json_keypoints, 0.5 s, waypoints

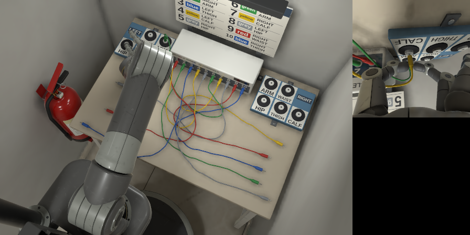R 715 276 60, 70 17 -70, -10 99 14, 8, tips 0 -17 158, 30 124 157, 0 15 161, -30 124 157. Base. Camera 61 -271 1470, 29 21 -93, 52 -85 -3
{"arm": {"points": [631.3, 255.6, 143.5, 716.5, 261.8, 58.0, 713.7, 289.7, 61.9], "thumb": [0.0, -17.1, 158.2], "index": [30.3, 124.3, 157.1], "middle": [0.0, 14.5, 160.8], "ring": [-30.3, 124.5, 156.9]}, "base": [0.0, 0.0, 0.000]}

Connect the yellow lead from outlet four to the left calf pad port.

{"arm": {"points": [631.4, 256.0, 140.9, 716.2, 266.4, 56.0, 714.2, 286.1, 58.7], "thumb": [0.0, 0.2, 147.6], "index": [30.3, 111.1, 167.8], "middle": [0.0, -12.5, 142.9], "ring": [-30.3, 110.6, 167.7]}, "base": [0.4, 0.0, 0.000]}
